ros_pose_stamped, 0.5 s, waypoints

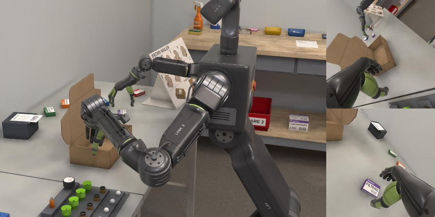R 549 -338 911, 3 0 -100, 93 37 2, 75, tips 15 2 125, 21 92 126, 4 92 126, -12 92 121, -28 94 108. L 422 250 977, 18 2 -98, -19 98 -2, 52, tips 15 -13 124, 21 -81 125, 4 -80 125, -12 -81 121, -28 -83 109. Base. Camera -196 1616 1704, 25 -90 -36, -96 -27 1
right_pose: {position: {x: 0.5488, y: -0.3383, z: 0.9109}, orientation: {x: 0.560, y: 0.829, z: 0.007, w: 0.010}}
right_gripper: {position: 0.0746}
right_thumb: {thumb_x: 0.0150, thumb_y: 0.0021, thumb_z: 0.1248}
right_index: {index_x: 0.0212, index_y: 0.0916, index_z: 0.1256}
right_middle: {middle_x: 0.0042, middle_y: 0.0919, middle_z: 0.1255}
right_ring: {ring_x: -0.0124, ring_y: 0.0925, ring_z: 0.1215}
right_little: {little_x: -0.0276, little_y: 0.0937, little_z: 0.1076}
left_pose: {position: {x: 0.4223, y: 0.2497, z: 0.9773}, orientation: {x: -0.096, y: 0.991, z: 0.000, w: 0.091}}
left_gripper: {position: 0.0520}
left_thumb: {thumb_x: 0.0148, thumb_y: -0.0134, thumb_z: 0.1244}
left_index: {index_x: 0.0210, index_y: -0.0806, index_z: 0.1251}
left_middle: {middle_x: 0.0041, middle_y: -0.0802, middle_z: 0.1252}
left_ring: {ring_x: -0.0119, ring_y: -0.0808, ring_z: 0.1211}
left_little: {little_x: -0.0277, little_y: -0.0826, little_z: 0.1095}
base: {forward: 0.0000, left: 0.0000, turn_left: 0.000}

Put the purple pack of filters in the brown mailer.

right_pose: {position: {x: 0.5490, y: -0.3359, z: 0.8880}, orientation: {x: 0.552, y: 0.834, z: 0.006, w: 0.010}}
right_gripper: {position: 0.0670}
right_thumb: {thumb_x: 0.0150, thumb_y: 0.0051, thumb_z: 0.1248}
right_index: {index_x: 0.0212, index_y: 0.0876, index_z: 0.1256}
right_middle: {middle_x: 0.0042, middle_y: 0.0869, middle_z: 0.1255}
right_ring: {ring_x: -0.0124, ring_y: 0.0874, ring_z: 0.1215}
right_little: {little_x: -0.0276, little_y: 0.0897, little_z: 0.1096}
left_pose: {position: {x: 0.4225, y: 0.2498, z: 0.9771}, orientation: {x: -0.096, y: 0.991, z: 0.000, w: 0.091}}
left_gripper: {position: 0.0523}
left_thumb: {thumb_x: 0.0147, thumb_y: -0.0135, thumb_z: 0.1244}
left_index: {index_x: 0.0211, index_y: -0.0807, index_z: 0.1249}
left_middle: {middle_x: 0.0041, middle_y: -0.0802, middle_z: 0.1249}
left_ring: {ring_x: -0.0119, ring_y: -0.0809, ring_z: 0.1211}
left_little: {little_x: -0.0278, little_y: -0.0818, little_z: 0.1091}
base: {forward: -0.0001, left: 0.0000, turn_left: 0.000}
